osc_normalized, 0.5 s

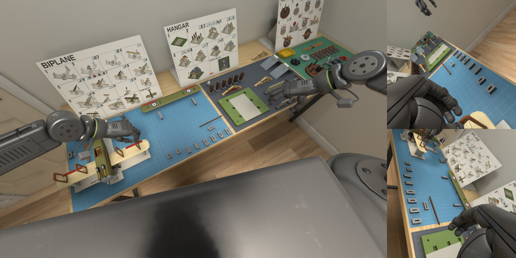R 349 -392 1019, -1 -1 -100, 59 81 -2, 64, tips 12 1 104, 20 78 105, 5 77 105, -8 34 55, -18 33 50. L 371 163 940, 2 -5 -100, -21 98 -6, 6, tips 12 -30 104, 20 -50 105, 5 -49 105, -9 -36 47, -19 -35 43. Base. Head -12 62. Camera 115 -15 1424, 46 -10 -88, -22 -98 0

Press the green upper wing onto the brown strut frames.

[0.506, 0.629, -0.266, 0.006, -0.002, -0.285, -0.58, 0.000, 0.000, 0.000, 0.000, 0.000, 0.000, 0.000, 0.000, 0.000, 0.000, 0.000, 0.000, 0.000, 0.000, 0.000, -0.123, 0.510, 0.266, 0.027, 0.018, 0.143, 0.66, 0.000, 0.000, 0.000, 0.000, 0.000, 0.000, 0.000, 0.000, 0.000, 0.002, 0.014, 0.033, 0.007, 0.010, 0.033, 0.000, 0.000, 0.000, 0.000, 0.000]
